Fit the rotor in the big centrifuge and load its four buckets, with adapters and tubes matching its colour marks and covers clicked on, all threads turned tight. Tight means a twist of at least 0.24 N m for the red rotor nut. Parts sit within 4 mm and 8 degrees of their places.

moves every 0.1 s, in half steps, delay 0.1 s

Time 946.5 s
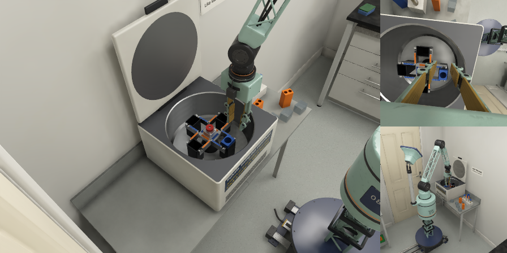C550 R533723443499600500571501430049e581534420

R574476589501512496500
R576488588500514498500
R578498588503514497500
R578512588503514497500
R578522586503514497500
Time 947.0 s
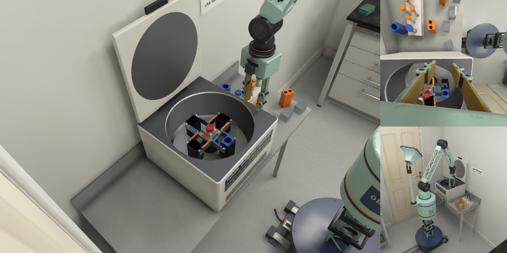C550 R552719465499600499562500422054e596529433

R579530584503516497500
R577536584503516497500
R577538582503516497500
R577542582503514497500
R575542581505514497500
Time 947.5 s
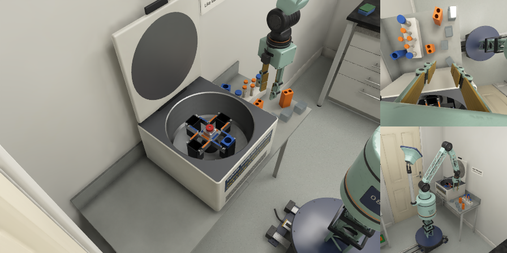C550 R574728489498600498550499414054e605535455

R575542581505514497500
R575542581505514497500
R577544582503514497500
R578546580503514497500
R576548577503514497500
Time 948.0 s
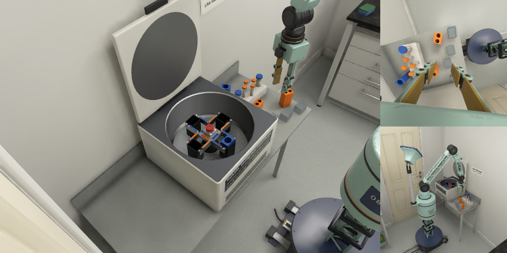C550 R591738507499600498540499408054e613541471

R569550574505512497500
R562552568505510497500
R546548550
R530542530
R514526511
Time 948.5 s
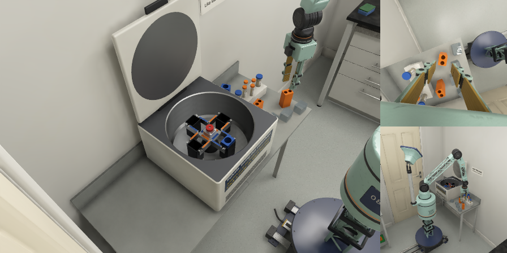C550 R607751524499600499533499405054e622554491

hold
R500500500
hold
hold
hold
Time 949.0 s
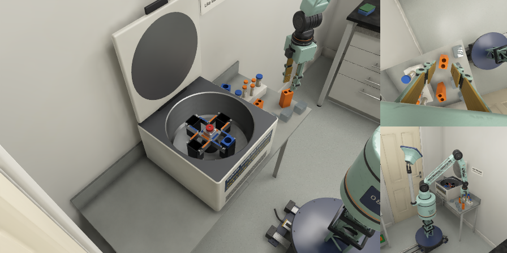C550 R607752524500600500533500405054e622555492

R500520500500502500500
R500540502
R500552502
R500548500
R500538498
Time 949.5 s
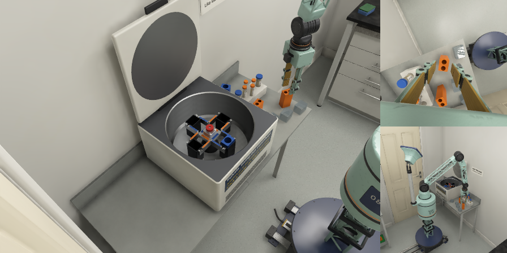C550 R608761524500600500532500405054e619562497

R500530502
R500516500
hold
hold
R500498500500500500460
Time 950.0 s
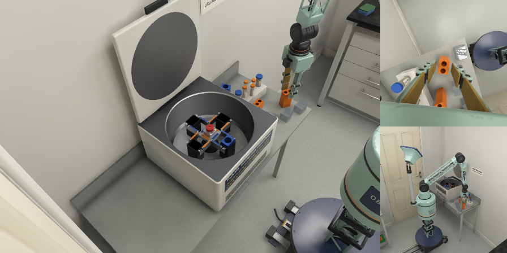C550 R607765524500600500532500405054e618566500

R500500500500500500460
R500500500500500500460
R500500500500500500460
R500500500500500500464
hold
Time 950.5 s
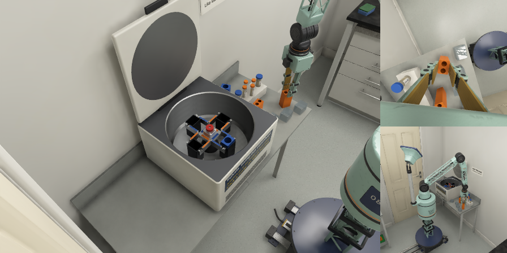C550 R607765524500600500532500405036e618566500

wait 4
R496480499
R491456494
R480434481
R464426469
R452420460
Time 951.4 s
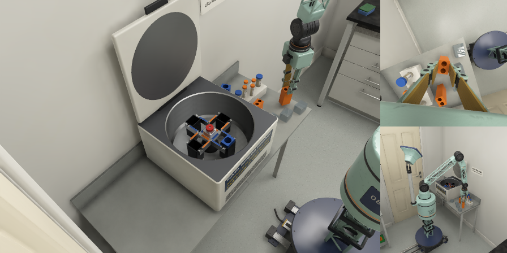C550 R605755522500600501532501405036e618555490

R446416457
R445416456498504500500
R443418454498510501500
R442420451498518501500
R440424451496524501500
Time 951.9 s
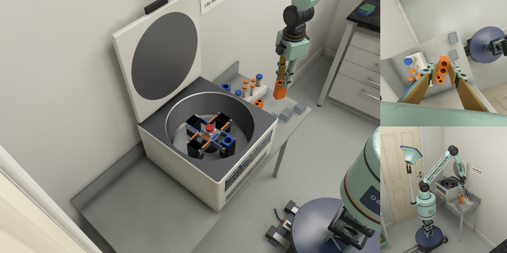C550 R590734511500600502527502404036e614539468

R435424452496530501500
R433426452498534501500
R434428450498536501500
R430432447498536501500
R426436448497536503500
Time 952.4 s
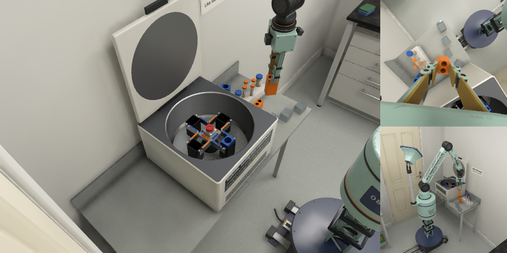C550 R576716499501600502502502400036e612529452

R424442445497536503500
R423448445495536503500
R417454444496538501500
R413462441496538501500
R409472440497536503500
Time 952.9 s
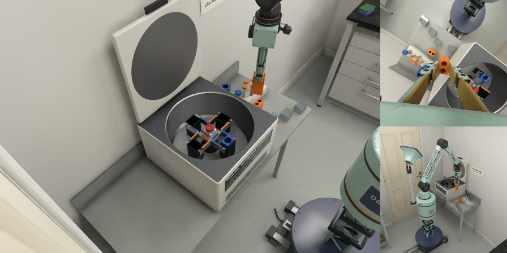C550 R556701485501600501469501405036e609523435

R407486439497534503500
R405498441497534503500
R406520443497532503500
R413538451497530503500
R425558460497520505500
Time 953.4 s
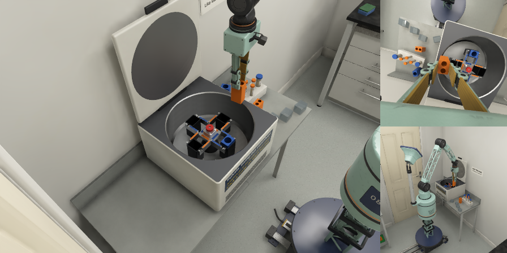C550 R531699468502600501439502421036e594527426

R443568470499512504500
R467564484
R483550492
R496528499
hold
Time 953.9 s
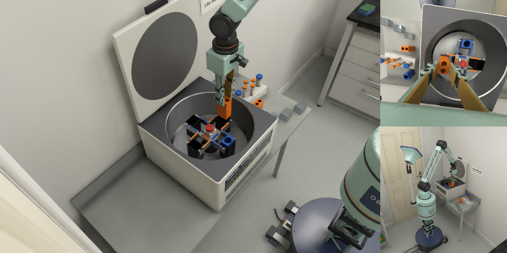C550 R520713463501600501433501426036e583535428

hold
hold
R498508500
R496512499
R496516501
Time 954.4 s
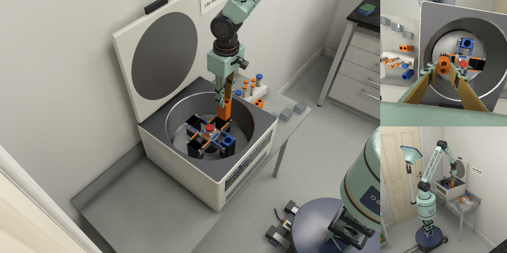C550 R520715463500600500433500426036e582536429

R500516500
R500520500500500502500
R500526500
R500542500
R500560500
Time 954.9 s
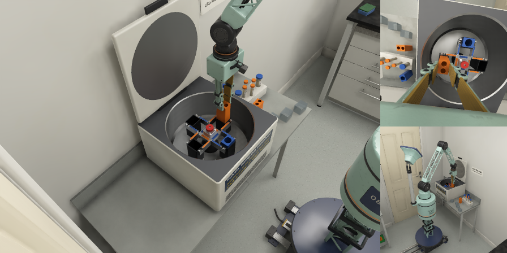C550 R520719463500600500433500426036e579538430

R500572500
R500570500
R500556500
R500540500
R500518500
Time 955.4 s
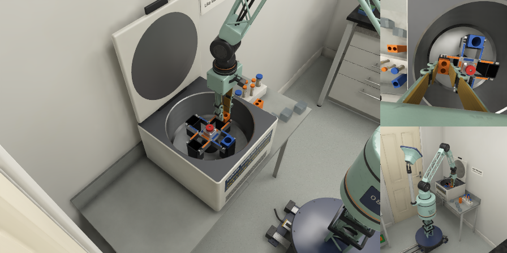C550 R520737463500600500433500426036e569549436

R500506500
hold
hold
R500504498500500500513
hold
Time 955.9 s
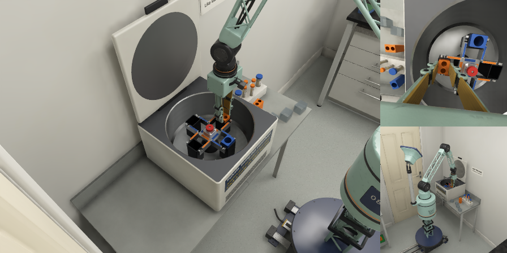C550 R520738463500600500433500426036e569549436

hold
hold
hold
hold
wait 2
R500472502
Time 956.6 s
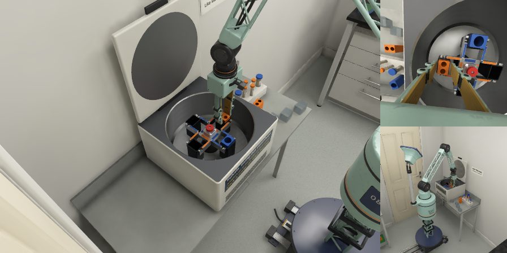C550 R520739463500600500433500426049e568549436

R500444508500498500500
R503420530500486500500
R504418554500474500505
R507428574499466498500
R515442586499462498500
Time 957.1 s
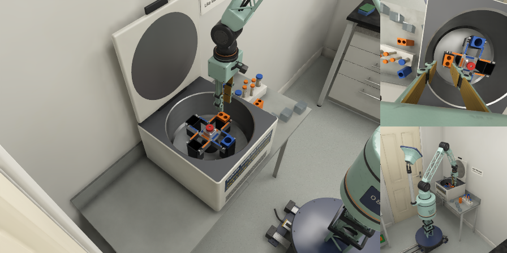C550 R521720472499600500446500416054e580540436

R522468600500464498500
R528488607502472500500
R532510610502484500500
R532526608
R528540607
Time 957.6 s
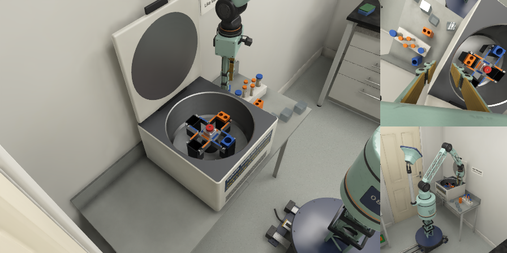C550 R527717496499600499464499407054e586542447

R523550604
R518560599
R510566597504500499500
R503570593
R496576589
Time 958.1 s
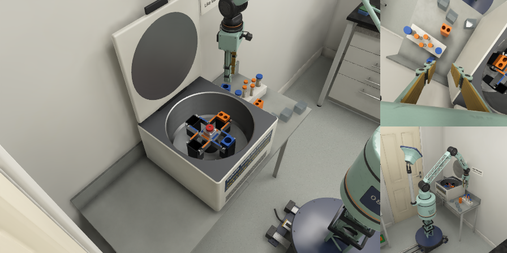C550 R531731522500600498464498407054e585555467

R492580578
R490578568
R491568545
R496552526
R498530510
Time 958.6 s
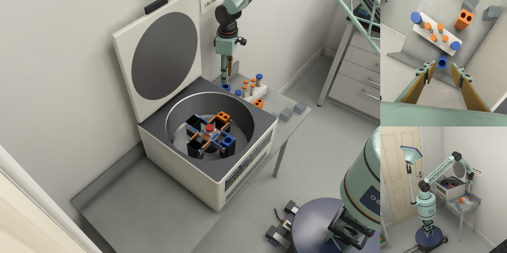C550 R529750539501600498464498407054e580574482

hold
hold
hold
R498522500
R498540500500498500500
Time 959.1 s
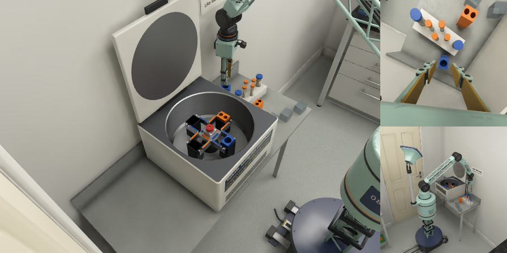C550 R529752540500600500464500407054e579576483

R498554501
R500548502
R500540500
R500528500
R500514498
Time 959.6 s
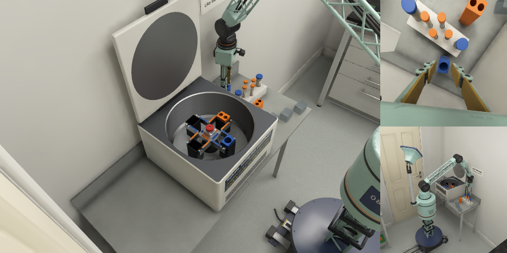C550 R529764540500600500465500406054e576584487

hold
hold
R500498500500500500460
R500500500500500500460
R500500500500500500460
hold
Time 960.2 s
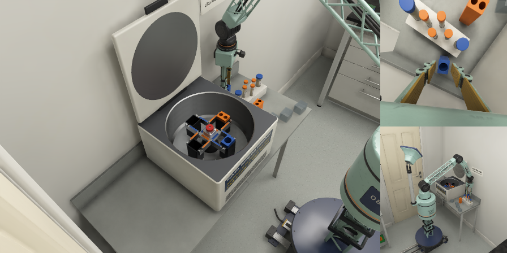C550 R529765539500600500465500406054e575585487

hold
R500500500500500500460
R500500500500500500490
R500500500500500500490
R500500500500500500490
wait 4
R500478500
R500452498
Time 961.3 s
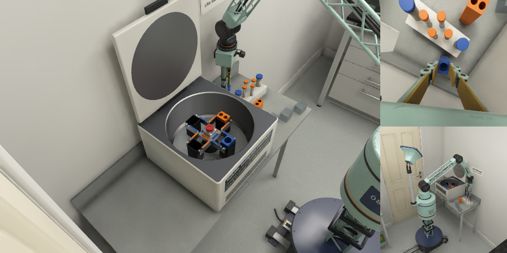C550 R529765539500600500465500406036e576584487

R498422491
R495406485
R495394478
R496388474499496498500
R495388470499486498500
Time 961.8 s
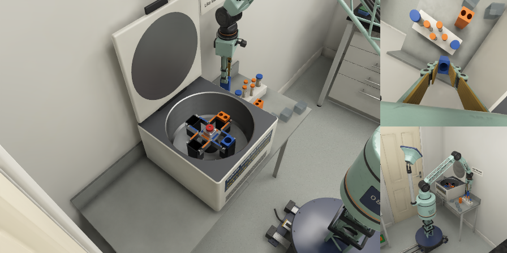C550 R528745537499600501465501406036e580571480

R491390467498476500500
R490392463498470500500
R490396456497468497500
R487398450497468497500
R483402443499466498500
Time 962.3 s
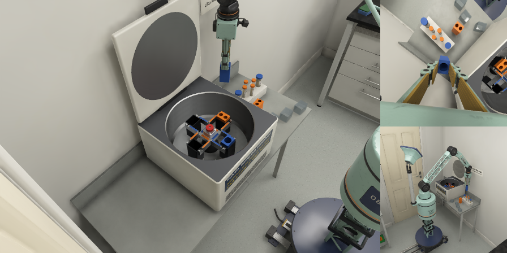C550 R526715526499600501487501401036e589549462

R481410432498464500500
R478424419499464498500
R474446408497464497500
R471464397497462497500
R468484392496462499500
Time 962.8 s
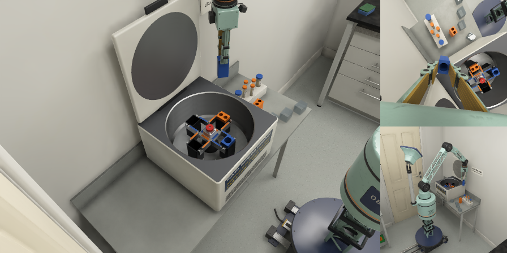C550 R522696509500600501516502401036e592538448

R464502391496462499500
R461518392496464499500
R461530396496464499500
R458536400496464501500
R450542404498466501500
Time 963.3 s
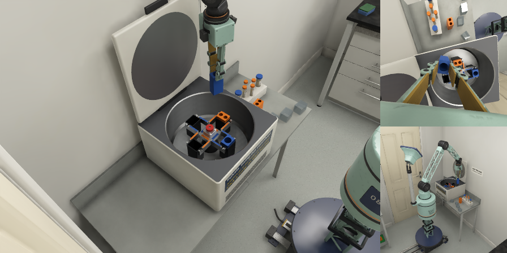C550 R513697481501600501547501412036e587534433

R440544412498468501500
R429544424498470501500
R419538452498472501500
R415536478498478501500
R434536499497488503500
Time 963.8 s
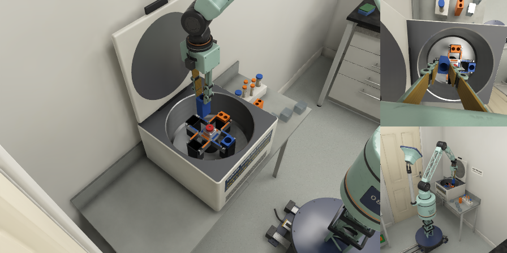C550 R496707461502600501570500429036e573541425

R459536507
R484522508
R497506505499500504500
hold
hold
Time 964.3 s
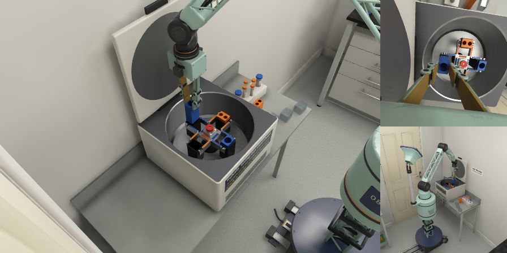C550 R487714461500600500574500433036e565548427

R498506501
R498512501
R500516502
R500516500
R500518500
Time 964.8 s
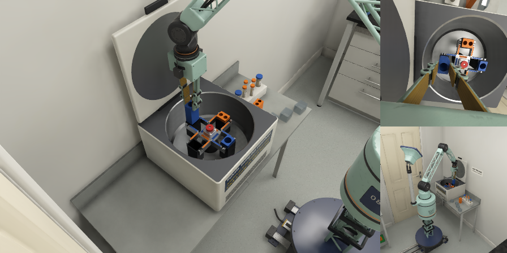C550 R487716462501600500574499433036e564550428

R500526500
R500544500
R500560500
R500570500
R500568500
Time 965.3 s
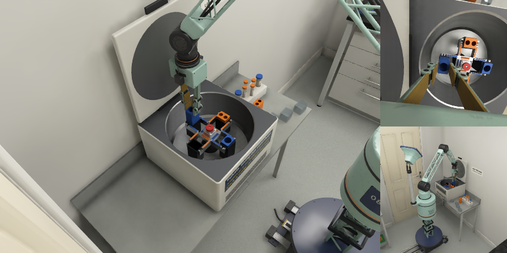C550 R487727462501600499574499433036e558557430

R500556500501500502500
R500540500
R500518500
R500506500
hold
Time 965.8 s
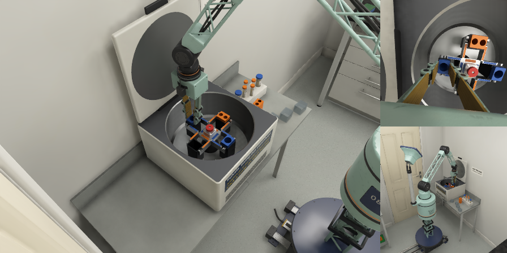C550 R487738462500600500574500433036e554561432

hold
R500504500500500500513
hold
hold
hold
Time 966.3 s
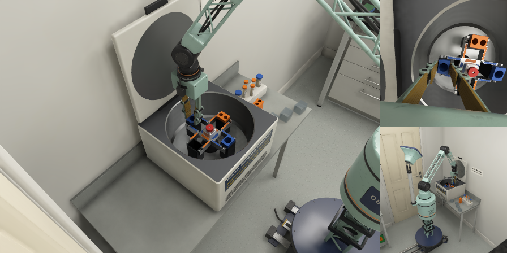C550 R487738462500600500574500433048e554561432

hold
hold
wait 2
R503474503
R513450507
R540438522
